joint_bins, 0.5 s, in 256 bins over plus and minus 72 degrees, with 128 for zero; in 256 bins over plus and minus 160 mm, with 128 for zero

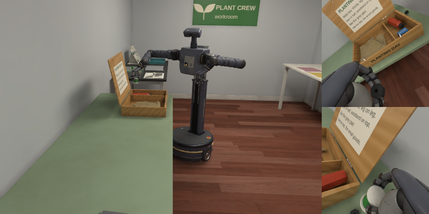R joints 71 83 -82 117 47 -43 69, 540 -365 967, 23 21 -95, 96 -23 18, 33, tips 15 23 124, 24 71 125, 6 71 125, -10 43 56, -22 42 51. L joints 80 89 -72 116 106 -62 -20, 441 351 1042, 0 0 -100, -71 70 0, 26, tips 15 -26 124, 23 -66 125, 6 -67 125, -10 -43 56, -22 -42 51. Torso joints 692. Base. Camera 2333 1562 1588, -71 -62 -33, -66 75 2

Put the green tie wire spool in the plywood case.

134 102 124 145 105 84 170 49 128 128 128 128 128 128 128 128 128 128 128 128 128 128 128 128 128 128 128 128 128 128 28 128 128 128 128 128 128 128 128 128 128 128 128 128 128 128 128 128 128 128
